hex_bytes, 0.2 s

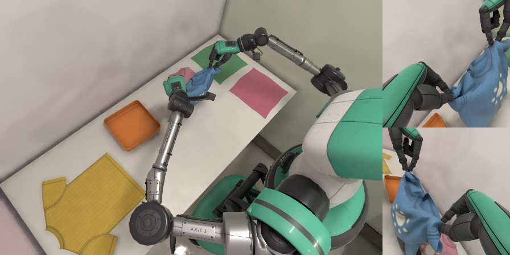R 163 721 681, -33 94 -11, -94 -33 8, 0, tips 14 39 125, 16 55 126, 6 45 63, -10 43 56, -22 42 51. L 27 720 536, 8 93 35, 26 32 -91, 0, tips 15 -44 125, 16 -57 126, 7 -45 63, -10 -43 56, -22 -42 51. Base. Camera 992, 9 88 46, 100 -10 0

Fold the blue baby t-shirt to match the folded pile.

85E73E89282680180BFFF8008008008008008008008008008008008008008008008428D08917E98057FCFFF800800800800800800800800800800800800800800800800800800
